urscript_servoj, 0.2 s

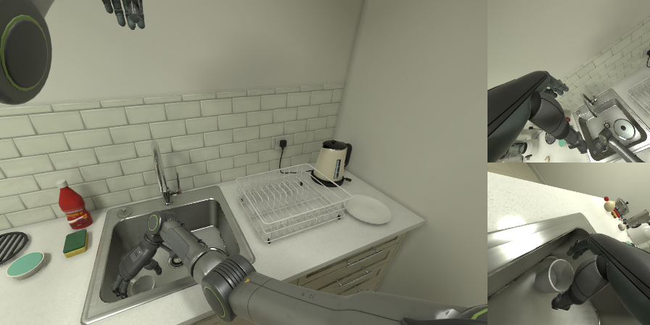R joints 54 -13 39 35 -81 -91, 681 134 118, 13 4 -99, -34 94 0, 101, tips 18 -4 148, 28 115 149, 8 115 149, -12 48 79, -26 47 71. L joints 121 8 35 14 -116 25, 710 -21 894, 0 0 -100, -100 0 0, 114, tips 18 13 147, 25 -124 148, 5 -124 149, -15 -125 145, -33 -123 122. Torso joints 827. Camera 142 -34 842, 81 -33 -49, -37 -93 0
servoj([0.9502, -0.2328, 0.6847, 0.6099, -1.4160, -1.5942]) # right
rq_move(29) # right
set_thumb([0.018, -0.004, 0.148]) # right
set_index([0.028, 0.115, 0.149]) # right
set_middle([0.008, 0.115, 0.149]) # right
set_ring([-0.012, 0.048, 0.079]) # right
set_little([-0.026, 0.047, 0.071]) # right
servoj([2.1195, 0.1473, 0.6181, 0.2399, -2.0203, 0.4445]) # left
rq_move(0) # left
set_thumb([0.018, 0.013, 0.147]) # left
set_index([0.025, -0.124, 0.148]) # left
set_middle([0.005, -0.124, 0.149]) # left
set_ring([-0.015, -0.125, 0.145]) # left
set_little([-0.033, -0.123, 0.122]) # left
set_torso([0.827])

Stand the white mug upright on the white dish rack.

servoj([0.9734, -0.2285, 0.5655, 0.6327, -1.3309, -1.6516]) # right
set_thumb([0.018, -0.003, 0.148]) # right
set_index([0.028, 0.115, 0.150]) # right
set_little([-0.025, 0.047, 0.072]) # right
